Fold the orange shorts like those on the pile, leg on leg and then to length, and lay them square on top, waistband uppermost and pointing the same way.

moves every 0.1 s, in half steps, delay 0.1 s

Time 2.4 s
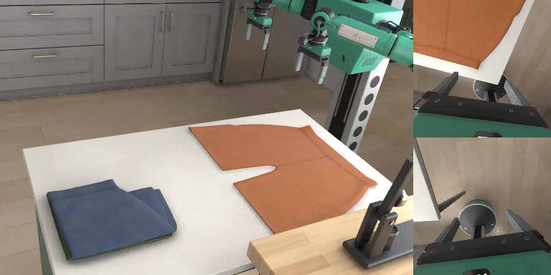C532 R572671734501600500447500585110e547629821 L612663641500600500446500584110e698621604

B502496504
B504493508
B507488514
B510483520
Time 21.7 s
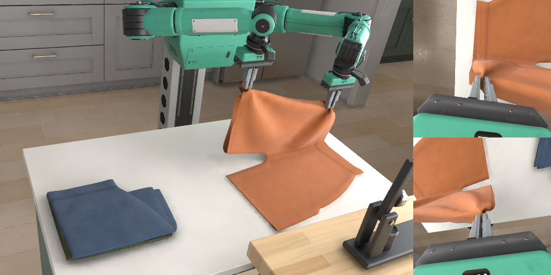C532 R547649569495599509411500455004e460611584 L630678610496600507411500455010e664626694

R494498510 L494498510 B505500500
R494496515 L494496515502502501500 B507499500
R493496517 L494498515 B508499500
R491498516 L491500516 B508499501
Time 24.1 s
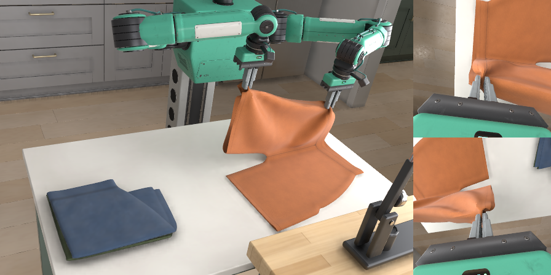C532 R547649569495599509411500455004e458608554 L629678611496600508411500455010e683627684

R484498532 L485498531 B517498501
R483498530 L485498531 B517499501
R485498531 L485498531e501494514 B517499501
R488498533500502500500 L487498532 B516499501
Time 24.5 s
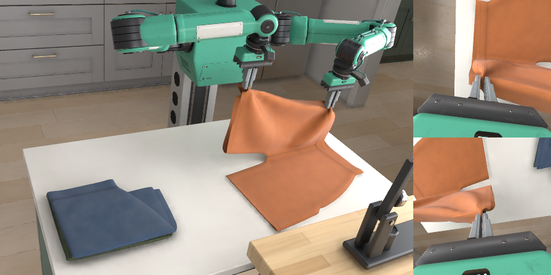C532 R547649569495599509411500455004e459608547 L629678611496600508411500455010e687627681

R487498532 L488498530 B515499501
R485498531 L486498529 B515499500
R486498529e494494503 L487498527 B515498500
R486498524e494492503 L489498524 B514499501
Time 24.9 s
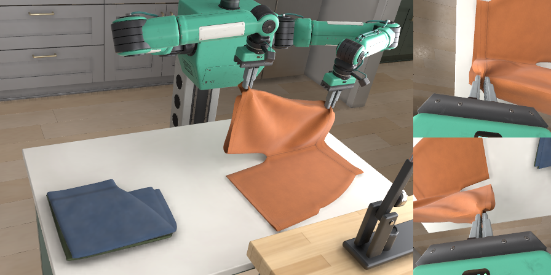C532 R547649569495599509411500455004e460607542 L629678611496600508411500455010e689627679

R486498524e494494503 L489498524 B513499501
R488498525 L488498525 B512499500
R489498524 L489498524500502500500 B511499500
R489498519 L489496519 B510499501
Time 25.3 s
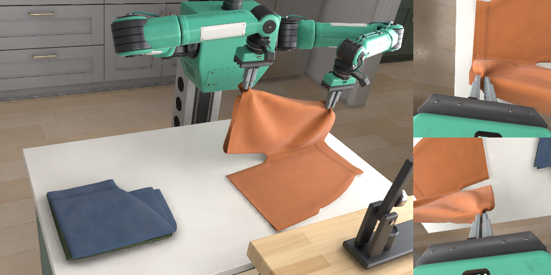C532 R547649569495599509411500455004e461606537 L629678611496600508411500455010e692627677

R492498518 L490498517 B510499501
R492498518 L491498516 B509499501
R491498516 L494498515 B508499500
R492498514 L494498515 B507500500
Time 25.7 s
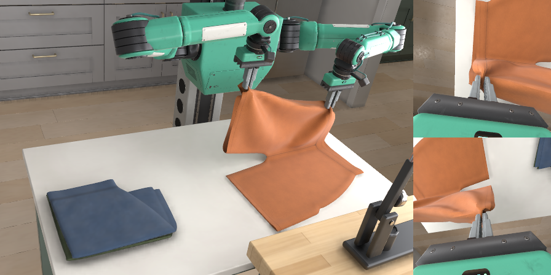C532 R547649569495599509411500455004e463606534 L629678610496600508411500455010e693628676

R492498514 L493498512 B506500500
R494498510 L494498510 B505500500
R495498509 L495498509 B504499500
hold
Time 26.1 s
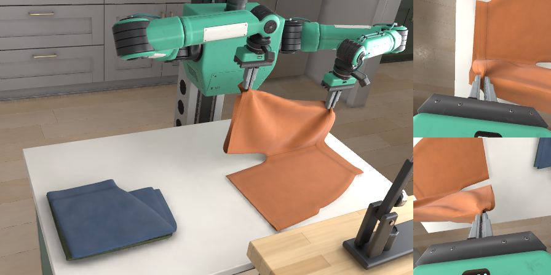C532 R547649569495599509411500455004e463605532 L630678610496600508411499455010e694628674

L496498502 B501500500
R496498502 L497498505
R498498503
hold
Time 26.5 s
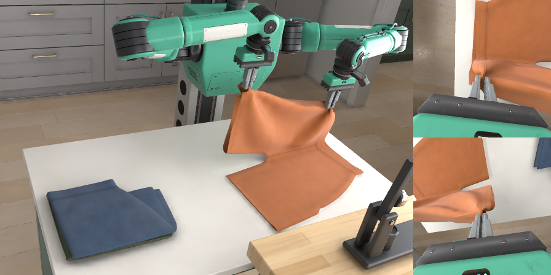C532 R547649569495599509411500455004e463605532 L629678611496600508411500455010e694628675

hold
hold
hold
hold
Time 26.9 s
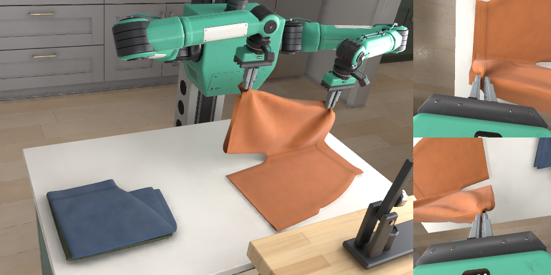C532 R547649569495599509411500455004e463605532 L629678611496600508411500455010e694628675

hold
hold
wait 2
R498498499
R505502482502500501500 L502500492502500501500
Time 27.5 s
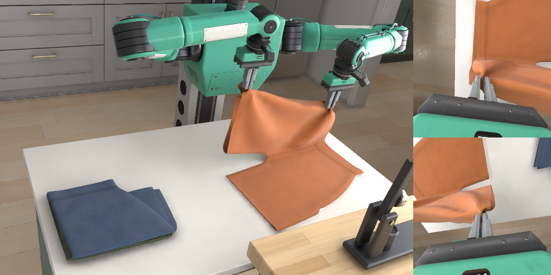C532 R547649569495599509411500455004e463605532 L630678611496600508411500455010e694628675

R514506467503498502500 L505502482505498503500
R520508454503496502500 L509504475510498503500
R522508450503496502500 L510506474510498503500
R523510448505498503500e517514491 L510506474509496505500
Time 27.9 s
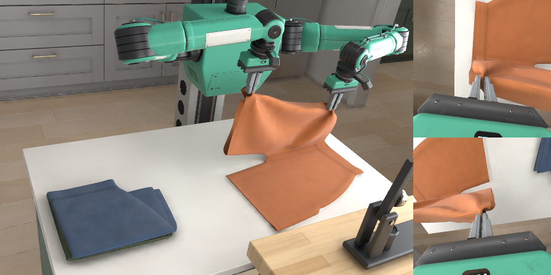C532 R551650561493599512412500453004e466609530 L631679606493599513411500454010e694628670

R524512447505498503500e518514492 L509506473509496505500
R525514448505496503500e521514491 L510506474509496505500
R525516448506496501500 L511508472511496504500
R525516448505498503500 L513510473511498504500
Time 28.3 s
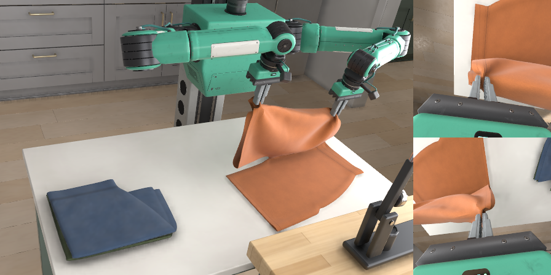C532 R556653550491598516413500451004e471612528 L634680600489597519413500451010e694629664

R524520447507500504500 L513514473512500507500
R526522450507500504500 L513514473512500507500
R525526452509500505500 L515516474514500508500
R525528452509500505500 L515516474514500508500
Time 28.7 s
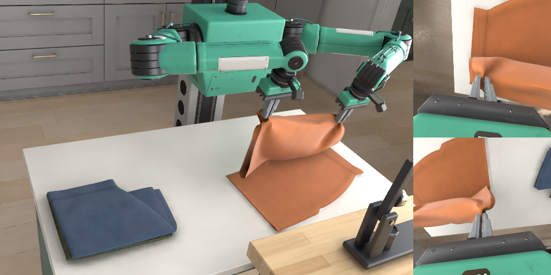C532 R562658538488597522413500451004e478617526 L637683594484594529413500451010e692632658

R525532452509500505500 L515518474514500508500
R526536455509500505500e543510497 L511520476514500508500
R526538455509500505500e546496501 L511522476514500508500
R523540456509500505500e548504500 L511524476514500508500
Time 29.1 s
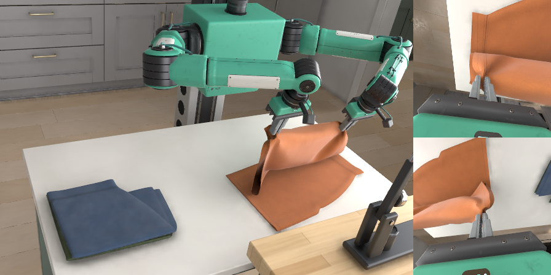C532 R568666528484594530413500451004e486619526 L640688588478589539413500451010e691635651

R522544457509500505500 L512524479515502506500
R520548461509500505500 L511526481517500507500
R518550464509500505500 L507528483516500509500e484516459
R516552468509500505500 L506528485514500508500
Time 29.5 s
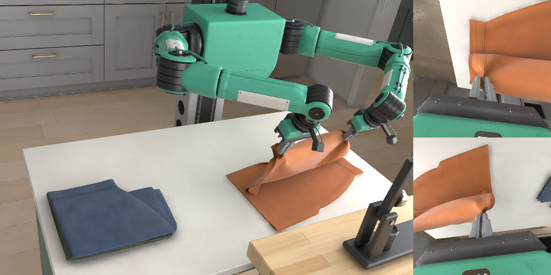C532 R573676519480591536413500451004e496625525 L643694584472583549413500451010e688638643

R514552471509500505500 L507526488514500508500
R511550476509500505500 L505526491514500508500
R509548480507500504500 L504526493512500507500e485508466
R508546482507500504500 L501524494512502507500e483500465
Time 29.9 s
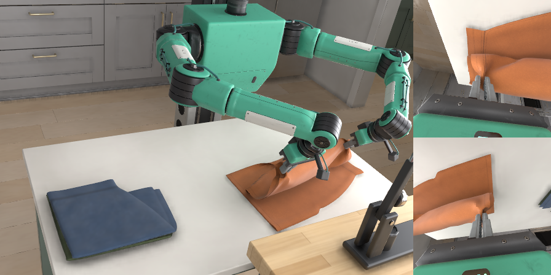C532 R577688512476587543413500451004e505633526 L645701581467574558413500451010e686641637

R506544485505498503500 L501520494510500506500e484500468
R505540487505498503500 L500520496509500505500e485508470
R505536491505500503500 L501516498509500505500e485504473
R503532495 L500514500507500504500e487504474
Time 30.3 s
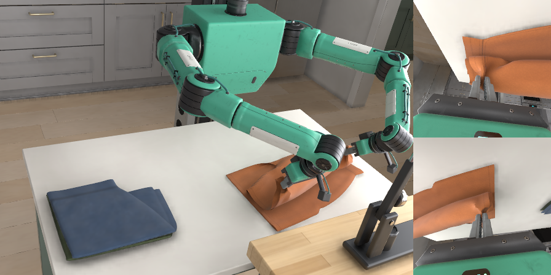C532 R579697509474584547413500451004e512638527 L645705579464569563413500451010e683641632

R500530496502500501500e525520509 L500512500506500501500e489506480
R498524496502500501500e524516507 L500510500506500501500e489506480
R501518498502500501500 L498508499505502503500
R500520500 L499510502
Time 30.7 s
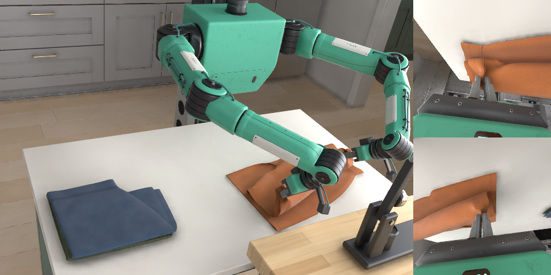C532 R579703508473583549413500451004e515642528 L646708579463564567413500451010e681642629

R499516497502500501500 L499506502503500502500
R497512501 L499504502503500502500
R496510502 L496504502503500502500
R497506501
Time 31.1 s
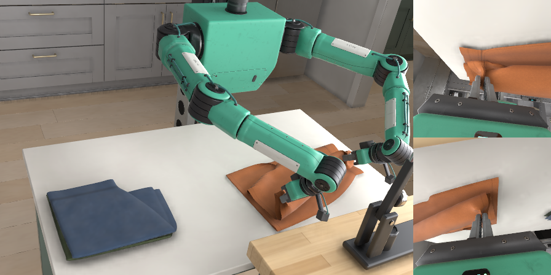C532 R580706507472582550413500451004e517644529 L646710579462562568413500451010e681643628

hold
hold
R498496503
L499498502
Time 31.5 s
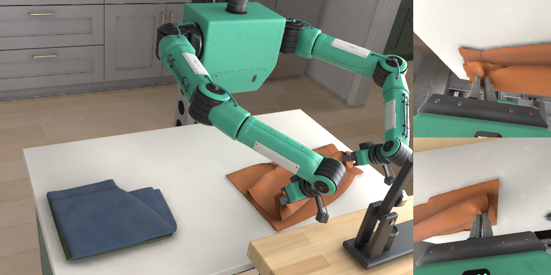C532 R580707507472582550413500451004e517644529 L646710579461562569413500451010e681644628

hold
hold
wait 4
R493488508 L497492505
R488476516 L496486507
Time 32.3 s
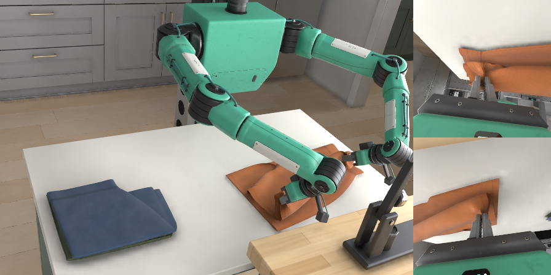C532 R580706508472582550413500451004e516644529 L646710579461562569413500451010e681643628

R485468522 L494482510498500499500
R484466523 L493482512
R485464526 L493480512498500499500
R483460530 L493478512
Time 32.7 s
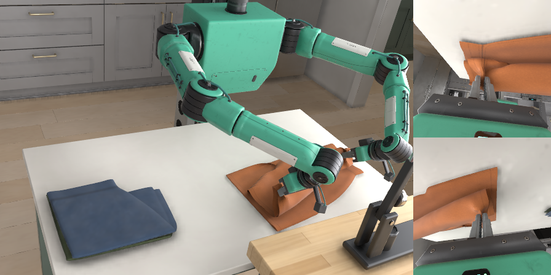C532 R577700512472582549413500451004e509640526 L645707581462562568413500451010e682641631

R481458533e473474494 L491478516
R480454535e477458496 L490476517498500499500
R476452537e474456497 L489474519
R476450542e469462498 L488472521498500499500
